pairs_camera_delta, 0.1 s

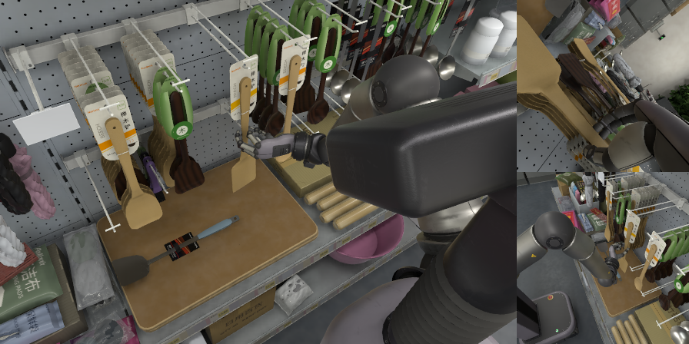R -28 -89 876, -68 -57 47, -74 50 -45, 17, tips 13 25 104, 19 55 105, 5 55 105, -8 36 47. Camera 1014, 2 -65 -76

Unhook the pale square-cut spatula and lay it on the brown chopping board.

position x=+0 y=+2 z=+0 rotation rx=-0.1 ry=+6.2 rz=+6.5 grip=-15 thumb thumb_x=+0 thumb_y=+9 thumb_z=-2 index index_x=-1 index_y=-3 index_z=-1 middle middle_x=+0 middle_y=-5 middle_z=-2 ring ring_x=+0 ring_y=+0 ring_z=+0
